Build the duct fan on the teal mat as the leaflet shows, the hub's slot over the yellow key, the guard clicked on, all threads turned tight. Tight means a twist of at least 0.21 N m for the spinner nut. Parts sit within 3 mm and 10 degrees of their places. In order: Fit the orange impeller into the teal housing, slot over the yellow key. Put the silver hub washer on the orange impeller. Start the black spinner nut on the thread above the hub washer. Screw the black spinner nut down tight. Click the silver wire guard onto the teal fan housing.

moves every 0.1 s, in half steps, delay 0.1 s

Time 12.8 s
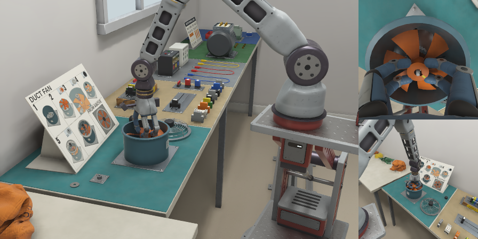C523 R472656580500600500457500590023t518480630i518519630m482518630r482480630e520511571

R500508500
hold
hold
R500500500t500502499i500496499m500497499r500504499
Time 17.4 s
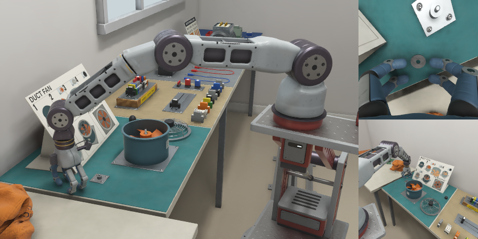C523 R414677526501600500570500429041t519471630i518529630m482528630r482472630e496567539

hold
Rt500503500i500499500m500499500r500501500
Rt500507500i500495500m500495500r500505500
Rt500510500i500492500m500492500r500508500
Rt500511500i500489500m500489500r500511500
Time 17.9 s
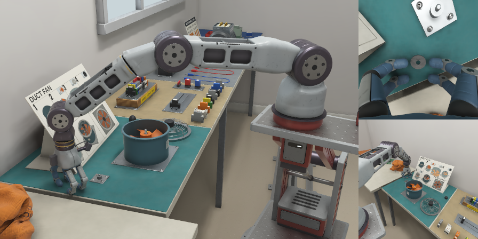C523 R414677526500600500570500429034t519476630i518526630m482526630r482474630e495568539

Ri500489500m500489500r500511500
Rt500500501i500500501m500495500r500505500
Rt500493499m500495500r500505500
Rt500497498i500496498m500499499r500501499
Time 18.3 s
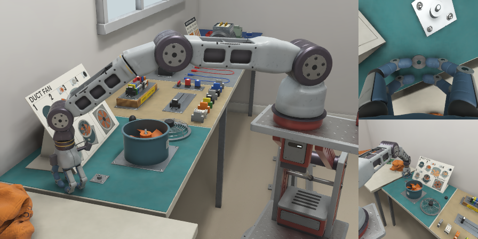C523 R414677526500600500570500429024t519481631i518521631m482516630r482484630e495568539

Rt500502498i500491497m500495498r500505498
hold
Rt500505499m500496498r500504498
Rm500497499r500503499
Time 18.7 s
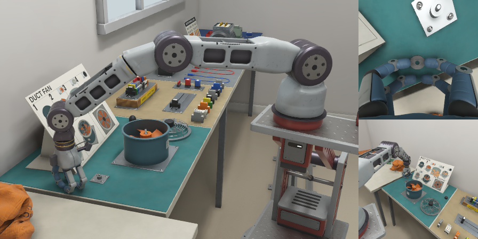C523 R414677526500600500570500429024t519479630i518519630m482512629r482488629e495568539

R500500500
R500494500i500493497
R500486500
R500478500
R500474500
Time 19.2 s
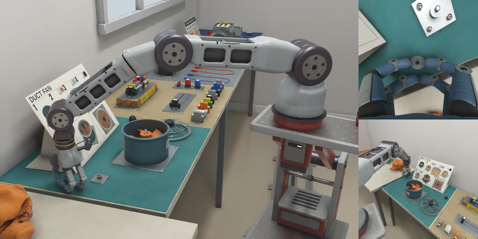C523 R414676526500600500570500429023t519479631i518519631m482509628r482491628e496567539

R500470500
R500468500
R500476500
R500490500
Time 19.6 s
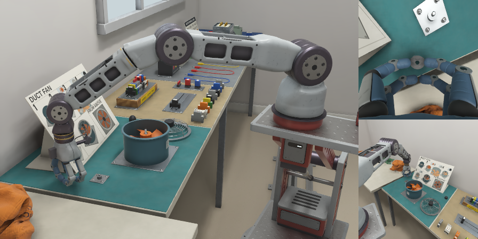C523 R414670526500600500570500429023t519479631i518519631m482509628r482491628e496562540

hold
hold
R500476500
R500448500500498500500
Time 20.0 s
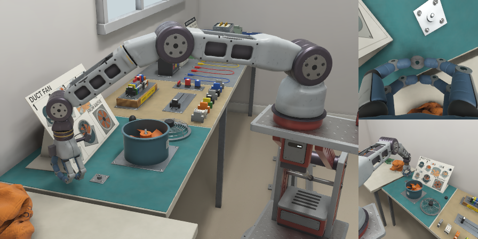C523 R414669526500600500570500429023t519479631i518519631m482509628r482491628e496561540

R500420500
R505412503500498500500
R521406517500496500500
R540414537500496500500
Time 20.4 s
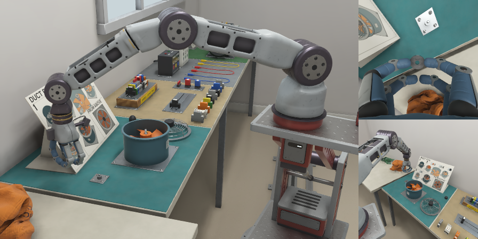C523 R415653527500600500571500430023t519479631i518519631m482509628r482491628e499551540

R567442562500496500500
R588472579500494500500
R601492592500494498500
R604498594501494498500
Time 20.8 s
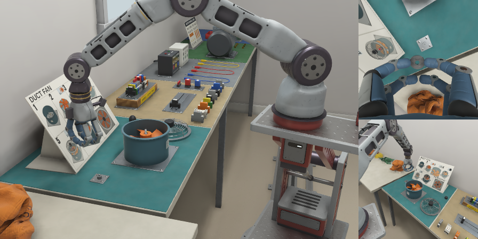C523 R429643540499600500574500433023t519479631i518518631m482509628r482491628e507530546

R604500594501494498500
R603502592502494500500
R604500594500494500500
R603502592500494498500
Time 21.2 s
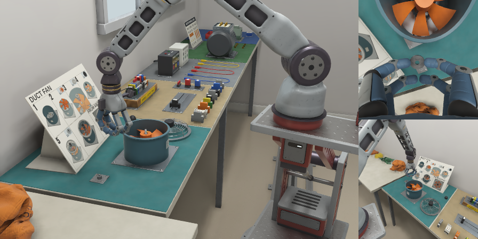C523 R450643558499600500577501436023t519479631i518518631m482509628r482491628e516515556

R596504587501494498500
R583512574
R555524548502496500500
R527536524
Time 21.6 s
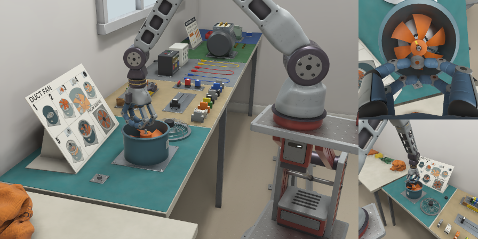C523 R468644575500600500579500438023t519479631i518518631m482509628r482491628e524506566

R508528506
hold
hold
hold
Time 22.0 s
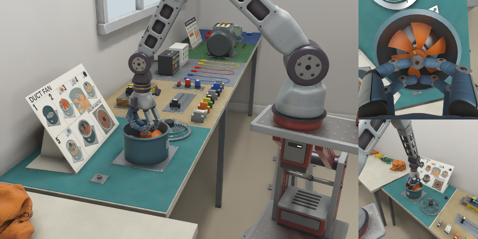C523 R470649576500600500579500439023t519479631i518518631m482509628r482491628e523508568

R498500499
hold
R498502499
hold
hold
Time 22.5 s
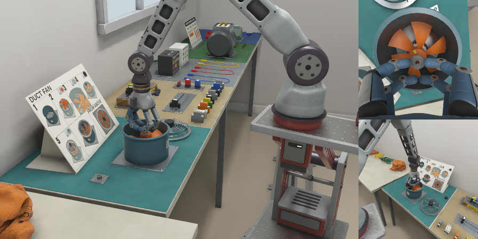C523 R470649576500600500579500439023t519479631i518518631m482509628r482491628e523508568

hold
R500500502
R502500501
R502500501
hold
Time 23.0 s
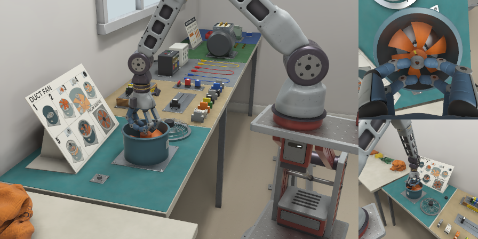C523 R470649576500600500579500439023t519479631i518518631m482509628r482491628e523508568

hold
R500504500
R500510500
R500514500
R500516500
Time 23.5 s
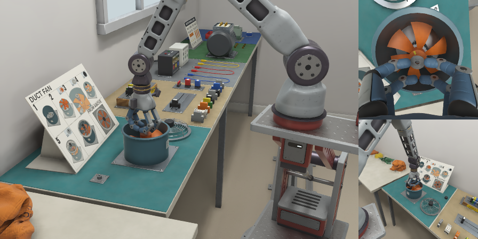C523 R470650576500600500579500439023t519479631i518518631m482509628r482491628e522508568

R500520500
R500520500
R500514500
hold
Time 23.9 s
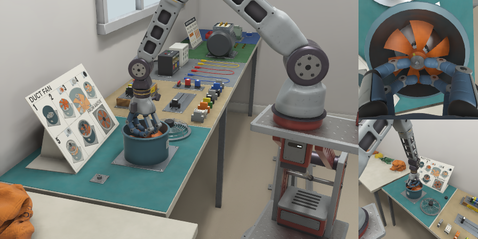C523 R470654576500600500579500439023t519479631i518518631m482509628r482491628e520511568

hold
Ri500494498
hold
R500500500500504500500t500502499i500497499
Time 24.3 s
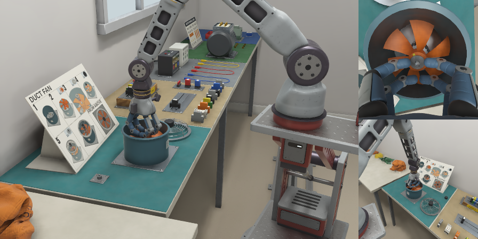C523 R470654576500600500579500439023t519479631i518519631m482509628r482491628e520511568

R498500500500512500500t500499500i500500499
R499498502500518500500i500501500m500501500r500499500
R499498502498520500500t500499500
R499484502498516500500t500498500i500503500m500504501r500496501
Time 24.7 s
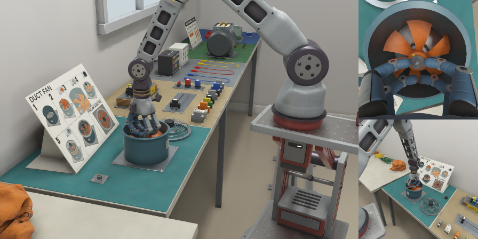C523 R470654577500600500574500433024t519478631i518519631m482510628r482491628e520511568

R498464500t500496500i500506500m500511502r500489502
R496446516500504500500t500494500i500508500m500514502r500485502
R490438544t500496500m500513502
R483450581500504500500t500499500i500503500r500492501
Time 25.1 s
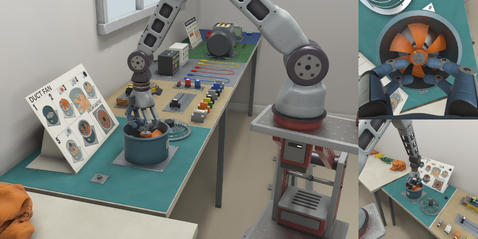C523 R469646579500600500570500428035t519474631i518525631m482520630r482480630e523507569

R475472607500504500500
R471494623501506498500i500499500
R472500629502506500500
R472500629
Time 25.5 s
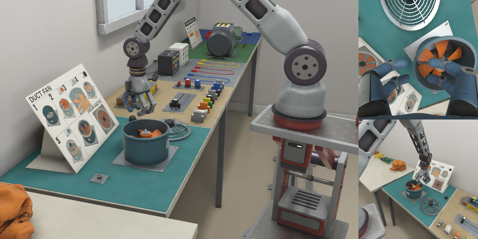C523 R464641600500600500567500426037t519474631i518526631m482526630r482474630e525508579

R472500629500504500500
R470500627500506500500
R471500629500506500500
R472502627502506501500
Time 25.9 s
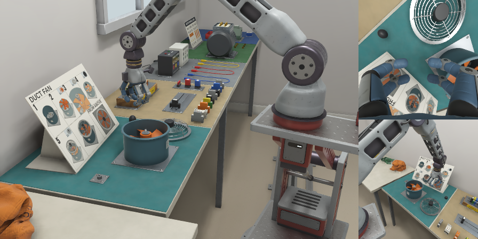C523 R459641626500600499565499424036t519474631i518526631m482526630r482474630e523516593

R473510622502506501500
R476526611
R477548598500504500500
R483568572500504500500
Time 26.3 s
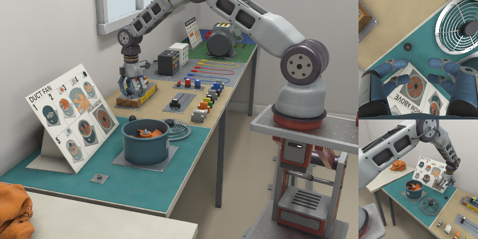C523 R453644650500600500562500422036t519474631i518526631m482526630r482474630e521528605

R490582542502504500500
R497578519
R497566505502502501500
R499542502500502502500
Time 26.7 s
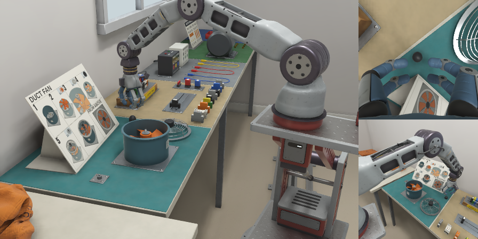C523 R452660658501600500560500420036t519474631i518526631m482526630r482474630e517544613

R500520498
hold
hold
hold
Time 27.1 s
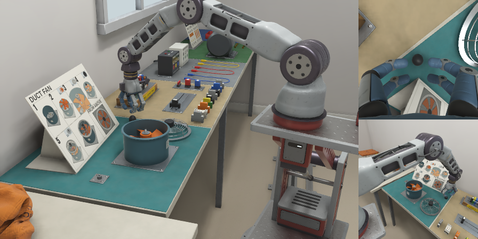C523 R452664658500600500560500420036t519474631i518526631m482526630r482474630e516547614

R500516502
R501534504
R501548504
R501546504
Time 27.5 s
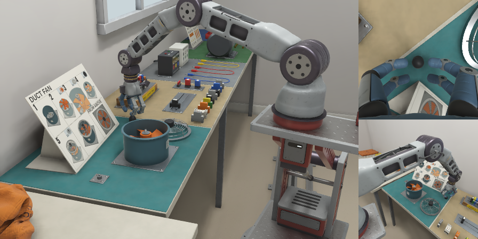C523 R452668658500600500560500420036t519474631i518526631m482526630r482474630e516549614

R500542502
R500534502
R500520500
hold
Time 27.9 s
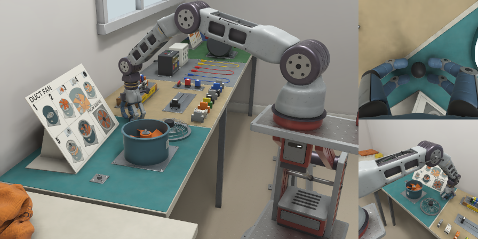C523 R452676658500600500560500420036t519474631i518526631m482526630r482474630e514556615

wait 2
Rt500504500i500496500m500497500r500503500
Rt500506500i500495500m500495500r500505500
Ri500495500
Ri500495500m500495500r500505500
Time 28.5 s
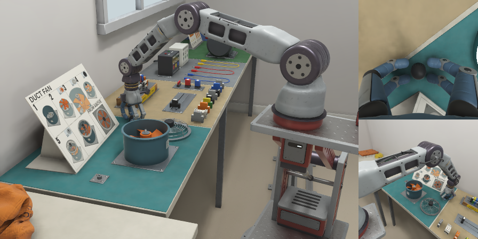C523 R452676658500600500560500420030t519477631i518523631m482524630r482476630e514556615

Rt500502500i500495500m500495500r500505500
Rt500502500i500495500m500495500r500505500
Rt500503500i500495500m500495500r500505500
Rt500503500i500495500m500495500r500505500
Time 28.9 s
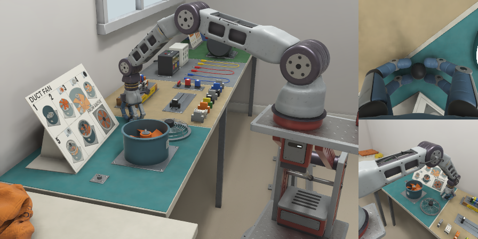C523 R452676658500600500560500420021t519481631i518518631m482518630r482482630e514556615

Rt500504500i500495500m500495500r500505500
Rt500504500i500495500m500495500r500505500
Rt500504500m500496500
Rt500504500i500499500m500499500r500499500
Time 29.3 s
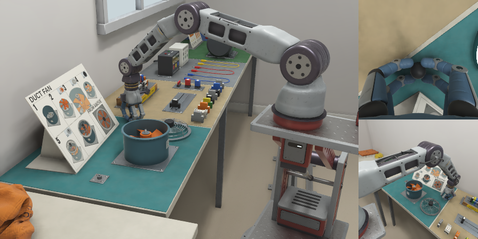C523 R452676658500600500560500420012t519485631i518512631m482513631r482487631e514556615

Rt500500499i500498499r500501499
Rt500502498i500494497m500495497r500506497
Rt500504496i500490494m500491495r500510495
Rt500504497i500491495
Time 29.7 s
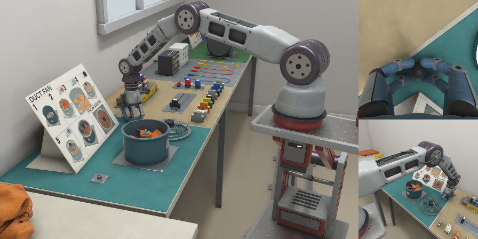C523 R452676658500600500560500420009t519486631i518511631m482512631r482487631e514556615

R500488500
R500468500500498500500
R500442500500496500500t500503498i500491495
R500424500500494500500
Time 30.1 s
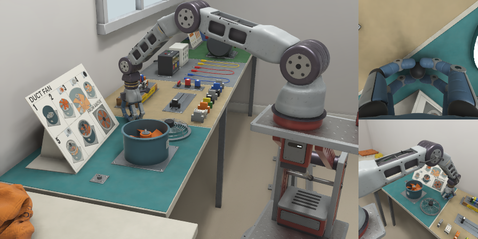C523 R452673658500600500560500420007t519488629i518511631m482509630r482488631e515554615

R500412500500492500500t500504498m500493496r500510495
R501408498500492500500
R503410487500490500500i500490494
R508412465500488500500
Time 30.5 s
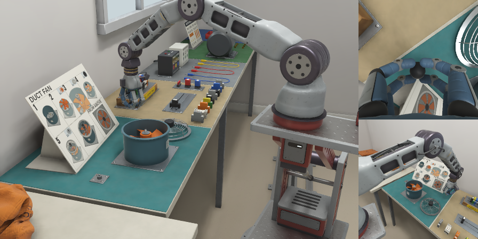C523 R452657658500600500564500423007t519488629i518511631m482509630r482488631e518543613

R517432436500484498500
R526460405500482498500m500493496
R529486385500480498500
R531496377500480500500i500489494m500492496r500511494
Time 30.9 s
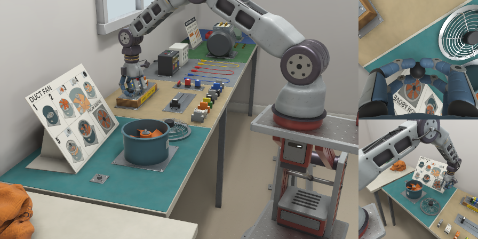C523 R455643647500600500571500430007t519488629i518511631m482509630r482488631e521527605

R531498377500480500500
R533500376500480500500t500505497i500489493m500492495
R533500376498480499500
R533500376498482499500r500512493
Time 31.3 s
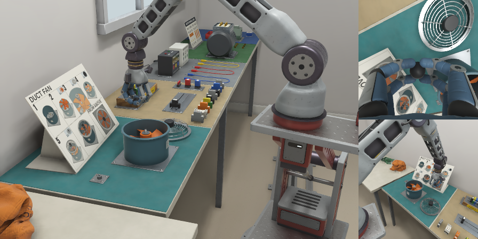C523 R461643622499600501581501441007t519488629i518511631m482509630r482488631e524515592

R531500377500482498500i500488493
R531500377500480500500
R530504383498480500500
R529506392498482500500
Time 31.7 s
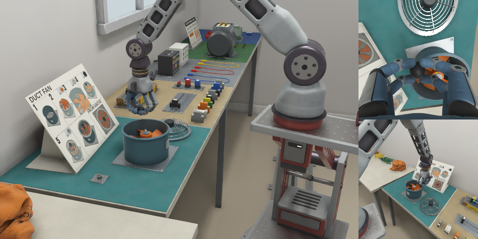C523 R468643597500600501588501452007t519488629i518511631m482509630r482488631e526507579

R523516418500486498500
R513528451500490498500
R504530483
R501518496498498500500
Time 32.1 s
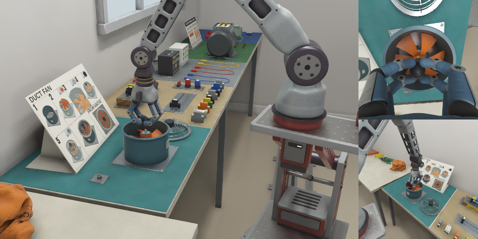C523 R472646580500600501592500461007t519488629i518511631m482509630r482488631e526505570

hold
hold
hold
R500504500
R500508498
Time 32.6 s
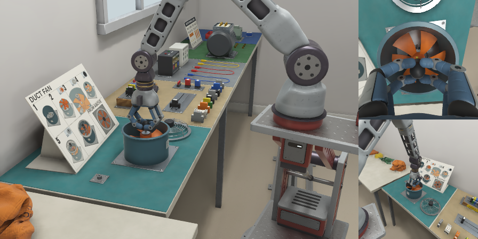C523 R472648580500600500593500462007t519488629i518511631m482509630r482488631e524507570

R500512498
R500514500
R500516500
R500514500
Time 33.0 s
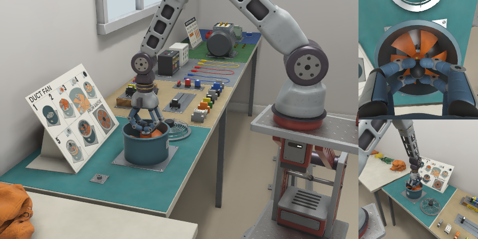C523 R472650579500600500593500462007t519488629i518511631m482509630r482488631e523508570

hold
R499506502
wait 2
R498506500500546500500t499506496i500485491m500488493r500515491
R498506500500594500500t499507496
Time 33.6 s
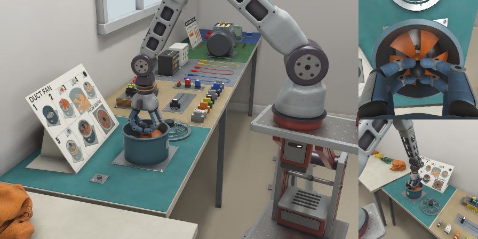C523 R472651579500600500592500461007t519488629i518511630m482509629r482488630e522509570

R498506500500620500500r500516491
R498506500498622500500
R499506502498622500500
R499506502500622500500
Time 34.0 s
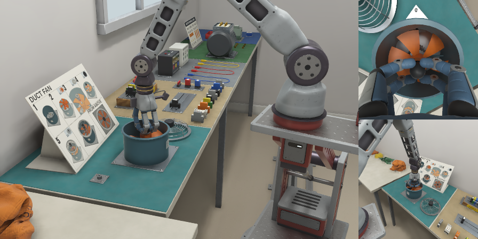C523 R472651579500600500536500407007t519488629i518511630m482509629r482488631e522509570

R499506502500622500500
R499506502498622500500
R500506502498622500500
R500506502500624500500
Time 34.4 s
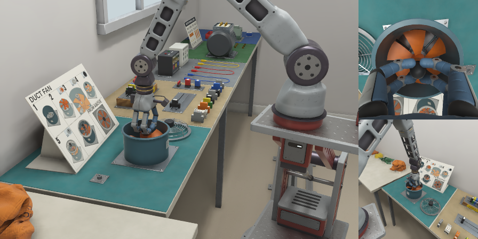C523 R472651579500600500455500411007t519488629i518511630m482509629r482488631e522509570

R500506502500624500500
R500506502498622500500
R500506502498622500500
R500506502498622500500
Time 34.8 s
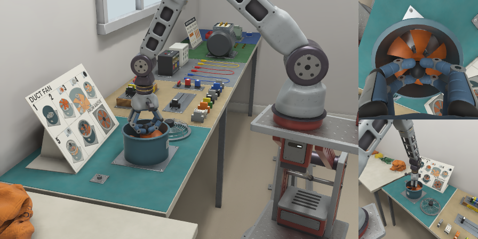C523 R472651580500600500404500474007t519488629i518511631m482509629r482488631e522509570

R500506502498622500500
R502506501498622500500
R502506500500624500500
R502506500500624500500
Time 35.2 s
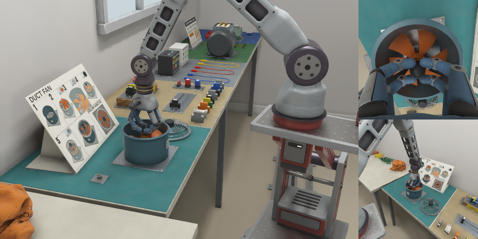C523 R472651580500600500416500554007t519488629i518511631m482509629r482488630e522509571

R500506500498622500500
R500506500498622500500
R500504500498622500500
R500504500500622500500
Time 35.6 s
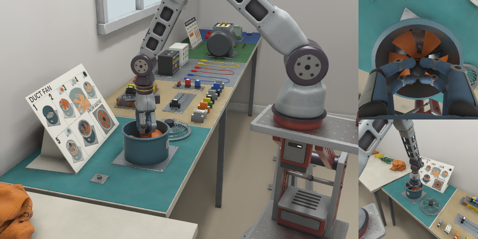C523 R472652580500600500484500599007t519488629i518511631m482509629r482488630e522509571

R500504498500622500500
R500504498500624502500
R498504499500624502500
R498504500498622500500
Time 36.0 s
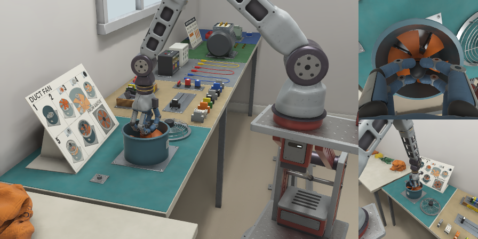C523 R472652580500600500563500578007t519488629i518511631m482509629r482488631e522509570

R498504500498622500500
R498504500500616500500
R498504500500576500500
R498504500500532500500
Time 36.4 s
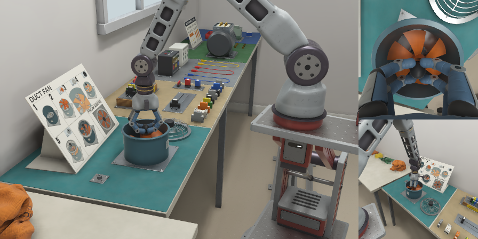C523 R472652579500600500600500509007t519488629i518511631m482509629r482488631e522509570

hold
hold
R499504502500494500500m500487492
R499506502500486500500t500504497i500489493m500492495r500511493
